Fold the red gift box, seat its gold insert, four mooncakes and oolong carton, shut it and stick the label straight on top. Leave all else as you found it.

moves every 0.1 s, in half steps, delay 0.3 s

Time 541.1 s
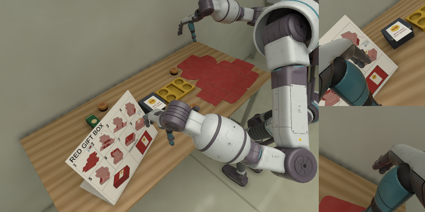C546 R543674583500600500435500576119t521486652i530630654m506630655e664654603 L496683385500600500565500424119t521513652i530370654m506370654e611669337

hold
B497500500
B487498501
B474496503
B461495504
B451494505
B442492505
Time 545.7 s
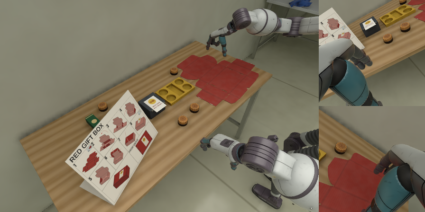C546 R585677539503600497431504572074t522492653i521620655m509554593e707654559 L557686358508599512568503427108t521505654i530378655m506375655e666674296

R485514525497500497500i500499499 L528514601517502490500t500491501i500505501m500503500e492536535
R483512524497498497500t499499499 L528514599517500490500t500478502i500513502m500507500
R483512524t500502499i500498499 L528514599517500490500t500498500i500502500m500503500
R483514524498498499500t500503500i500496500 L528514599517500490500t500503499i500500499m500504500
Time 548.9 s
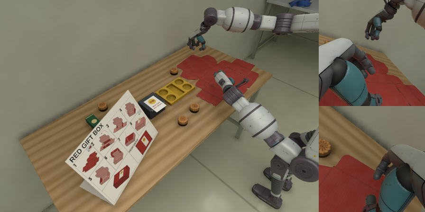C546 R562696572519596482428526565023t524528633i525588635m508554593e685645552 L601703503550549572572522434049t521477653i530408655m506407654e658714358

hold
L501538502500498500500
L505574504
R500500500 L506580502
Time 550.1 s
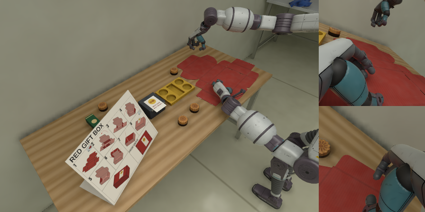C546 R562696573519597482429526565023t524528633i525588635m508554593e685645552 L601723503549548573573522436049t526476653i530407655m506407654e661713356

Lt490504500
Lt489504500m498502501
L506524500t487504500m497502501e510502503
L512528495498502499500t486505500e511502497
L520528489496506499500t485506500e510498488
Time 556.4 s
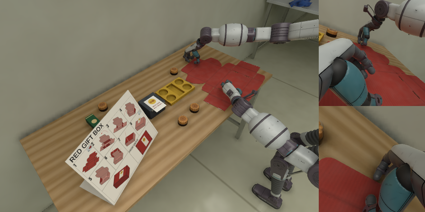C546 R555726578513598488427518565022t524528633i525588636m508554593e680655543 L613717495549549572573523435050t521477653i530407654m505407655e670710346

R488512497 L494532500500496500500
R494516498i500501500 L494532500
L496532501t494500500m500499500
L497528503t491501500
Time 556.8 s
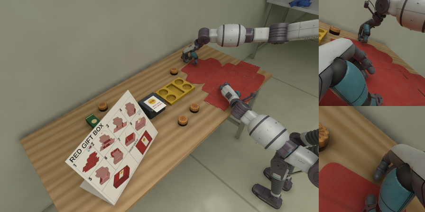C546 R551727576513598489425517564022t524528633i525587635m508554593e676654540 L611722495548549573574523437050t524477653i530407654m505407655e671710347

Lt489502500
Ri500502501 Lt487502500
Lt485502500
R504512495 Lt483503499
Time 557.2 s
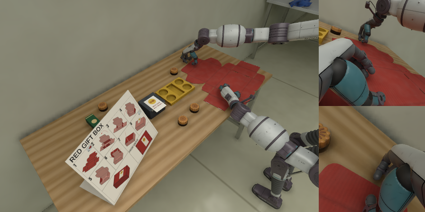C546 R551727576512599489425516564022t524528633i525587634m508554593e675654539 L610724494548547574574524437049t529476653i530407654m509406654e671710347

R508512492 Lt482503499m497501501
R511512491 Lt480503499m496501501
R511512491i500500502 Lt479503499
R511512491 L497526503496498501500t478503498m496500501
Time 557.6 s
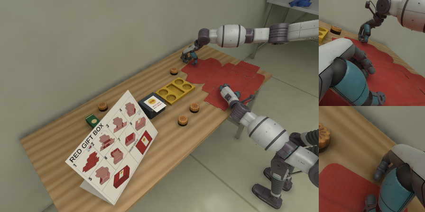C546 R551727576512599490425516564023t524528633i525588634m508554593e675654540 L610724494548547574574523437049t529476653i530407654m509406654e671710347

R510512493 Lt477503498m495500501
R510512494e510500509 Lt476503498
R510510494i500497501 Lt476502498
R507508496i500495501 Lt476502498m496500501
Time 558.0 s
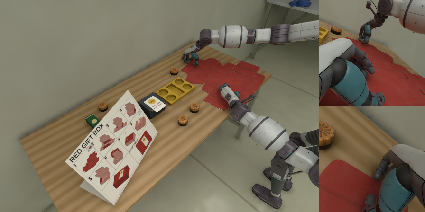C546 R553727574512599490424515564024t524528633i525591635m508554593e680656542 L611723494548547574575523438049t527477653i530407654m507407654e672711347

R504504499i500492500 Lt475502497
R502502501i500490499 Lt474502497
R502498501497500497500i501488498 Lt474502497
R502494501497500495500i501487497 Lt473502496
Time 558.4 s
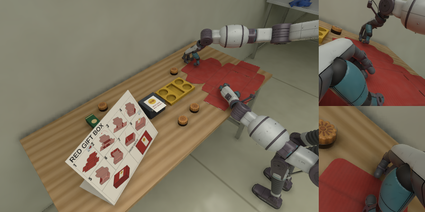C546 R554726573512599490424516563027t524528633i524595637m508554593e681656543 L611723494548547575575523438049t526477653i530407654m506407654e672711347

R502492501496500493500i502486496 Lt472502496
R502494499493500490500i502485495 Lm497499501
R501494498489500487500i502484494 Lt472501496
R501494496486502484500i503483494 Lt471501496m497498501
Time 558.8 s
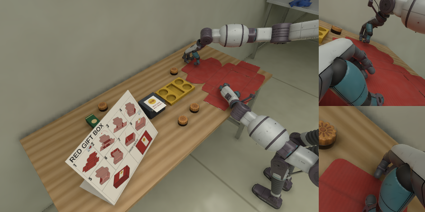C546 R554725573513598489424517563026t524528633i524595638m508554593e680655543 L611723495548546574575522438050t525478653i530407654m505408654e672711347

R502494494486502484500i503483493
R504494493488500484500i503482493 Lt470500495
R505494491489500487500i503481493 Lm498497501
R505494489491500489500i503480493
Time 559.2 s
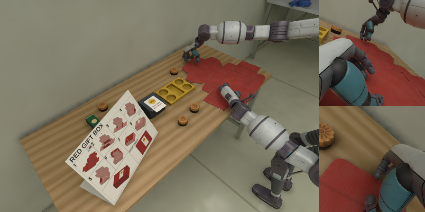C546 R555722573521596483426527562026t524528633i524594637m508554593e675651541 L611722495548547574575522438050t524478653i530407654m505408655e672711347

R506496487493500490500i503480493
R506498485494498492500i503480494 Lt471500496
R506500485495498495500i503480494 Lm498496501
R499500496i501493499 Lt471500496
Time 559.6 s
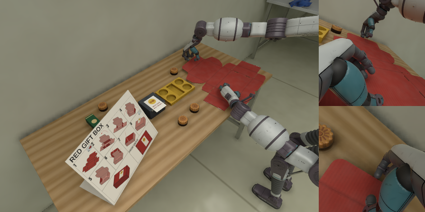C546 R555719573528593476429537560025t524528633i524592635m508554593e668645539 L611722495548546574575521438050t524478653i530407654m505408654e672711347

R488496513501500502500i498510505
R479506517506500508500i497514506
R476518518509500511500
R476526518509500511500i499505501 Lt472502496
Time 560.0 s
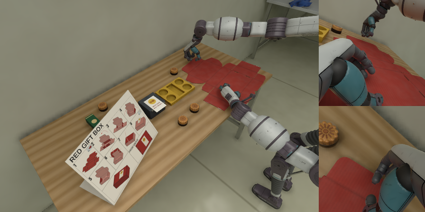C546 R556717571531592474430540559016t524528633i527575630m509554593e667644538 L611723494548547574575521438049t524476653i530407654m505406655e672711347

R479534517509500511500
R485544510508500508500
R492544506506500508500
R495532503 Lt472503496
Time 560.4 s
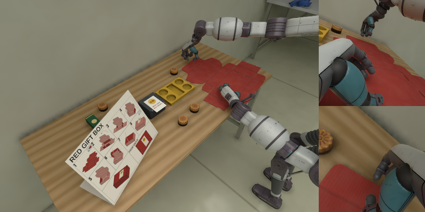C546 R552718575525595479427532561022t524528633i525587635m509554593e667645538 L611722494548547574575521438050t524477653i530407654m505406654e672711347

hold
hold
Lt473503496
hold
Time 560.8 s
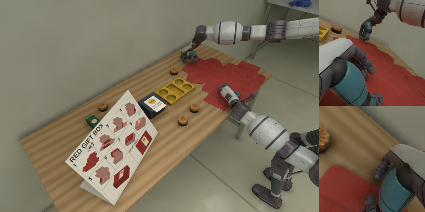C546 R551725576520597483426526562023t524528633i525588635m509554593e668649536 L611723494548547574575521438050t524477653i530407654m506407654e672711347

hold
R495508503 Lm499497501
R495512505 Lt473503497
hold
R495508505 L495532503t473504497
hold
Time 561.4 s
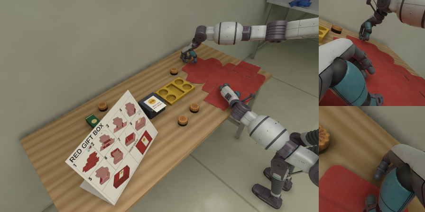C546 R551725576519597483426526562023t524528633i525588635m509554593e668649536 L611723494548547574575521438050t524477653i530407654m506407654e672711347

Lm498497501
hold
R500510500499500498500 Lt474504497
R503512497
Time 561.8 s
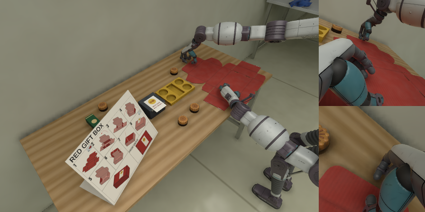C546 R550726576519597483426526562023t524528633i525588635m509554593e667648536 L611723494549547574575521438050t524477654i530407654m506407654e672711347

R505514495497500495500
R505516495 Lt474505496
R505514495495500495500
R508514494495500495500
R508514494494500492500i500501502
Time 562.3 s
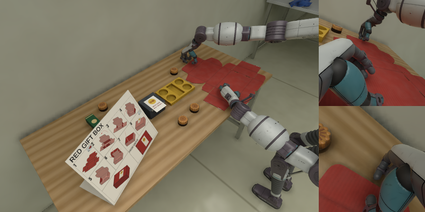C546 R551726575521596483426527562023t524528633i525588634m509554593e668649536 L611723494548547574575521438050t524477654i530407654m506407655e672711347

R508514494
R508514492494500492500 Lt474505497m497497501
R510516493
R508516494496500493500
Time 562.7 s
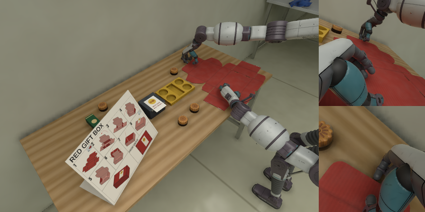C546 R553726574522596481427529561022t524528633i525588634m509554593e668649536 L611723495548547574576521438050t524478653i530407654m506407654e672711347

hold
Lm498496501
Ri500496501
hold
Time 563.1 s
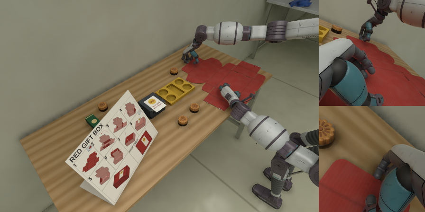C546 R554725573525595479427532561024t524528633i525591635m509554593e668649537 L611723495548547574575521438050t524478653i530407654m506407654e672711347

R505518497i500495501
R505516495
R507514496i500494501 Lt475505498
R507512496495500495500i500493500
R505510497i500492500
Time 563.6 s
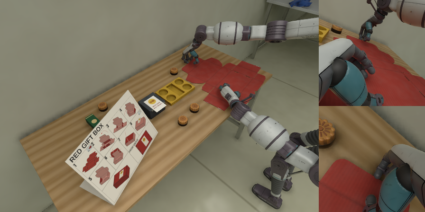C546 R554725573525595479427532561025t524528633i524592636m509554593e669649537 L611723495548547574575521438050t524478653i530407654m506407654e672711347

R505508497495500495500i501490499
R505504495
R505502495497500495500i501488498e498492506 Lm497496501
R504500495497500495500i501487497
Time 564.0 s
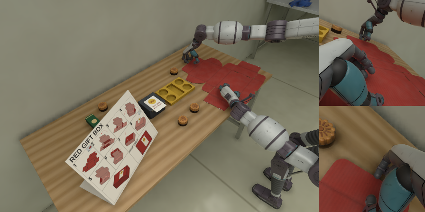C546 R554724573526594478428534560025t524528633i524593637m509554593e668648537 L610723494549547574575521437051t525478654i530407654m506407654e671711347

R504498495495500495500i502486496
R504500493495500495500
R504500493495500495500i502487496 Lt475504496
R506502493495500495500i502487497
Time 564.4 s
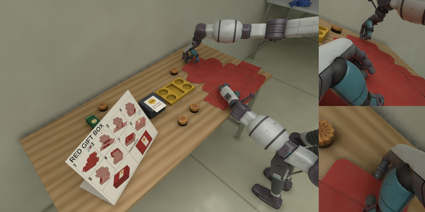C546 R555722573528593476429537560025t524528633i524591636m509554593e667646537 L610723495549547574575521437051t525478654i530407654m506407654e671711347

R507500491495498495500
R507502491497498495500
R507502491497500495500i502487498
R507502490497500495500 Lt475502497m498495502
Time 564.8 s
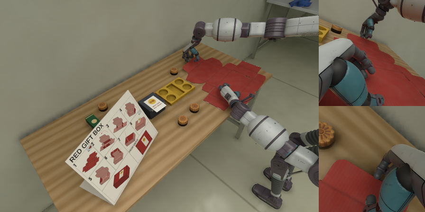C546 R555720573530592474430540559023t524528633i525590635m509554593e666644537 L610723495548547574575521438052t525479653i530407654m506407654e672711347

R507502490495498495500
R510504488495498495500
R508506488495500495500
R508508488495500495500i501491499 Lt476501497
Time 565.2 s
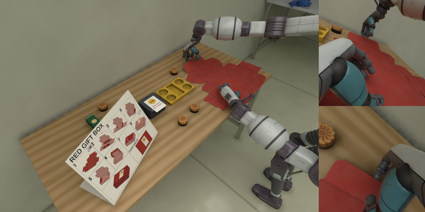C546 R556718572531591473430541559022t524528633i525587634m509554593e665643537 L610723495548547574575521438051t525479653i530407654m506407654e672711347

R507508490495498495500i500494500
R504506495497498495500i500498500
Ri499500500
Ri499501500
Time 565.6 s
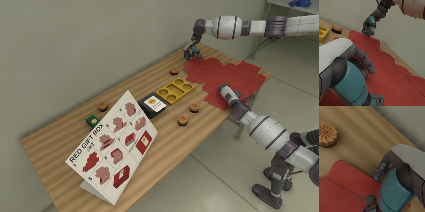C546 R557717570534590471431544558019t524528633i526581634m509554593e666643538 L611723494548547574576521438051t525478653i530407654m506406654e672711347

Ri499502500
Ri499502500 Lt475501498
Ri499502500 Lm497496502
Ri499502500
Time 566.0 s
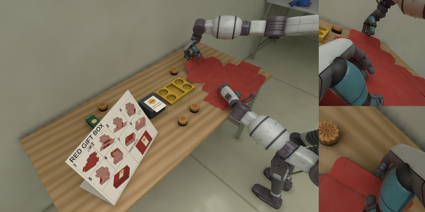C546 R558716570535589471431545557020t524528633i526583634m509554593e665643537 L610723494548547574576521438051t525478653i530407654m506406654e672711347

Lt475501497
Lm498497502
hold
Lm498497501
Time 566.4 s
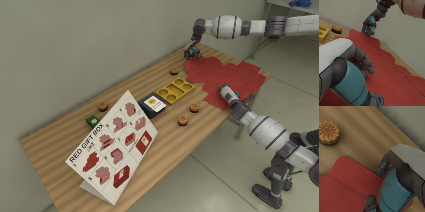C546 R558716570535589471431545557023t524528633i525588635m509554593e665642537 L610723494548547574575521438051t525478654i530407654m506406655e672711347

R500510500i500500501
R505510497499500498500
R507512496497500497500i500499500
R508512494
R508512494 Lt476501496
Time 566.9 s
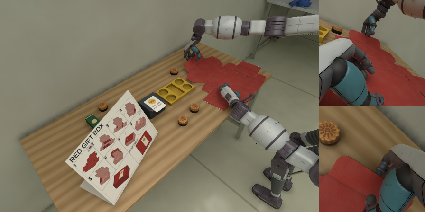C546 R558716570535589471431545557023t524528633i525589636m508554593e666643538 L610723494548547574575521438051t525478654i530407654m506406655e672711347

R510508493
R513506491503502503500i500496498
R514504487509502511500i500495498
R514504487511500513500i500494498m500501500
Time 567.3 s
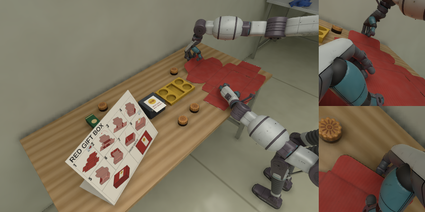C546 R559717569535589471432546557024t524528633i525591636m508554593e667644538 L610723494548547574575521438051t525478653i530407654m506407655e672711347

Ri501494498 Lt475500497
R502506499i501493498m500501501
Lt475500497
Ri501493498m500500502 Lt475499497
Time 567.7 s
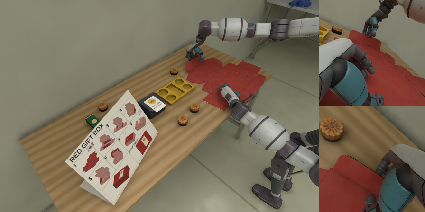C546 R562716567529593477429537560024t524528633i525591635m509554592e677650544 L611723494548547574576522438051t525478653i530407654m506406655e672711347

R498510501t500502500i500498499
R495514505i500497499m500500501
R490516507t501506499i501493498m500500497
R487518511t501510497i502488496m500500496
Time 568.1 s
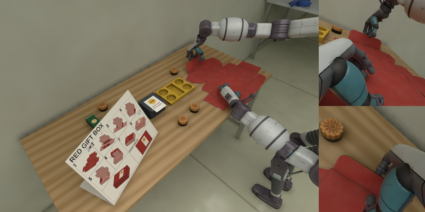C546 R562716567529593476429537560024t524528633i525590635m509554592e678650544 L610723494548547574575521438051t525478653i530407654m506406655e672711347

R484518512m500500496 Lt475499497
R485516510t501508497i502489496m500500496 Lm497498501
R485516510t500502500i501494498m500500496
R485514508t500503499i501493497m500500496
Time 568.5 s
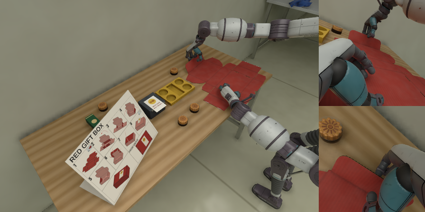C546 R560717569529593476429538559011t525537631i526584634m509554587e674649542 L611723494548547574575521438051t525478653i530407654m506406655e672711347

R487512509t500499501i501498499m500500496 Lt475498497
R490510506t500501499i500497498m500500496
R493510504t500501499i500497499m500501497
R493508502t501510497i502489498
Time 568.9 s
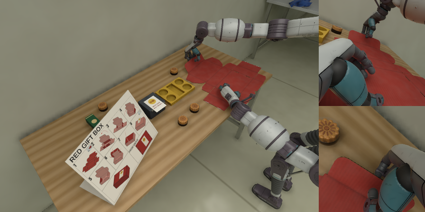C546 R558719570529593476429538559005t525541630i527578632m509554582e671648540 L611723494548547574575522438051t525478653i530407654m506406655e672711347

Rm500501499
Rt500509498i501490498 Lm498499501
Rt500506500i501493499m500501499
Ri501493498
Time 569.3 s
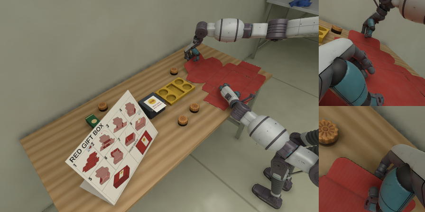C546 R557719571529593476429538559000t526546628i528573631m509555579e670647539 L611723494548547574575522438051t525478653i530407654m506406655e672711347

Rt501508498i502490497
Rt501509497i502489496
Rt501510496i502488495m500499501 Lm498499500
Rt501511495i502488494
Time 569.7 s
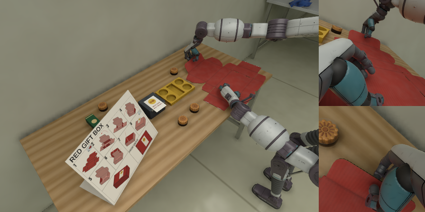C546 R557719571529593476429538559000t526549630i528571633m509556578e670647539 L611723494548547574575522438051t525478653i530407654m506406655e672711347

Ri502487494
Lt475499497
Ri500487493 Lm498500501
hold
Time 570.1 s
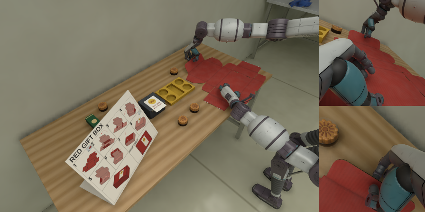C546 R557719571529593476429538560000t526550631i530570634m509556579e670647539 L611723494548547574575521437051t525477653i530407654m506406654e671711347

hold
hold
R506508510499502502500 L497532503496502505500t475499496
R517506515499506502500 L497532503496506505500m498500500
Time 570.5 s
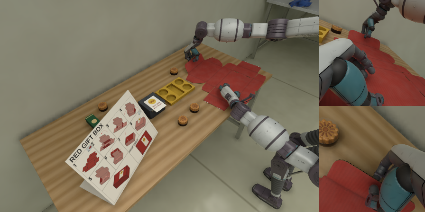C546 R557719570529592476429538560000t525549631i527569634m509556579e670647539 L610723494548547574575521438051t525477654i530407654m506406654e671711347

R526508520500508500500 L497532503496508505500
R526506520500508500500 L497532503496510505500m498501501
R526508520500508500500 L495530503496510505500
R522508519500508500500e531506523 L495530503497508503500m499502501
R515508513e520502516 L496530501497506503500t474500497m499502501
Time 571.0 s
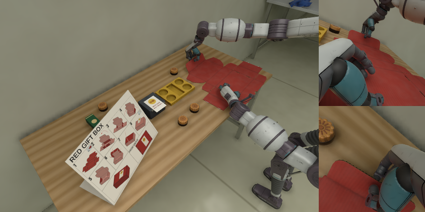C546 R560719572528593475431538562000t526549631i527569634m509556579e673649541 L611723494550547573573522435050t525477653i530407654m506405654e669710347

R506508508500502500500
Lm498503500
hold
R499504502 Lm498503500
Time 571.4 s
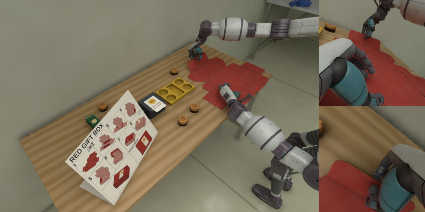C546 R564719575527593474435537566000t526549631i527569634m509556579e678650545 L611723495554547570570522432050t525477653i530407654m506405655e665710346

R502484499503500503500 Lt474501496
R505462495505500505500 Lm498504500
R506450493506500508500
R506448493506500508500 Lt474501497
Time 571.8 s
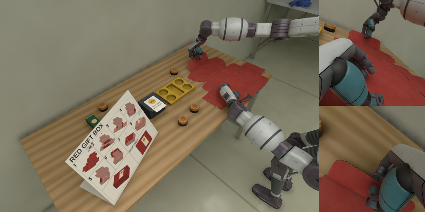C546 R564719575527593473435538566000t526549631i527569634m509556579e679650545 L611723495554547570570522432050t525477653i530407654m506405655e665710346

R505448491507500506500
R505446491507500506500 L498530499496502505500
R508440486509500511500t501513494e537494529 Lm498504500
R516436480511500511500e547494532 Lt474501497
